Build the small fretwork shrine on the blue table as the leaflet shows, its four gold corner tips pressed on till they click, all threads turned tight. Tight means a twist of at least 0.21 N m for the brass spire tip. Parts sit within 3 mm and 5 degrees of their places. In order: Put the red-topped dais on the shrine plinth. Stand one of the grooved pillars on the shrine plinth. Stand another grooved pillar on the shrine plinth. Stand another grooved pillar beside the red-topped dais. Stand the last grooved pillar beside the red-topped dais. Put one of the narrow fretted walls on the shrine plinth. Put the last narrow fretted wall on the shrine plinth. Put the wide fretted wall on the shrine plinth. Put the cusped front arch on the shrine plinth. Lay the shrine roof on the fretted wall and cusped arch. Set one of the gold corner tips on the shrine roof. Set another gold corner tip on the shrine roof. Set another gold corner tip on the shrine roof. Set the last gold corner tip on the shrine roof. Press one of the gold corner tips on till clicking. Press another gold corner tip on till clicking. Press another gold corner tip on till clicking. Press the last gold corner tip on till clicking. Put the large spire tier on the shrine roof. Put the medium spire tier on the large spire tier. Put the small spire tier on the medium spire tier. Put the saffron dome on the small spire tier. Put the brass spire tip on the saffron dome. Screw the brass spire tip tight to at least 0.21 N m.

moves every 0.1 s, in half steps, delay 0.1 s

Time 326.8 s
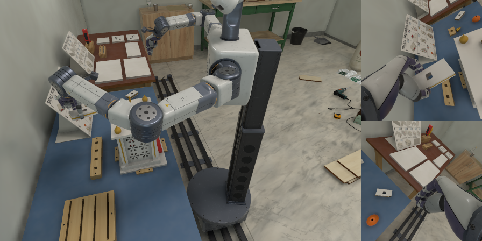C539 R449649604489599492446501584000t515542624i524551625m506551625r490541561l478540555e539604631 L394642440505600498561495421044t515483624i523423625m506424625r490457556l478458551e473610382

L558444521504460500500
L566450523504462500500e530468468
L572452525502462500500e528468472
L578454527502460498500
L578454527504460498500
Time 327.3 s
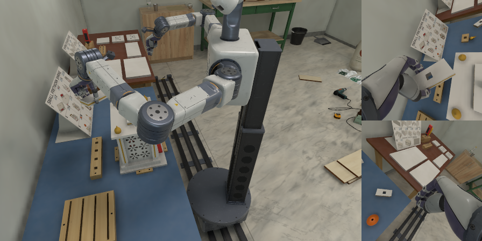C539 R449649604489599492446501584000t515542624i524551625m506551625r490541560l478540555e539604631 L409628446505600503584497446044t515483624i523423625m506424625r490457556l478458551e481604373

L578458527504460500500
L576462527504460500500
L574470527502460500500
L568482525502460500500
L560502521502460500500
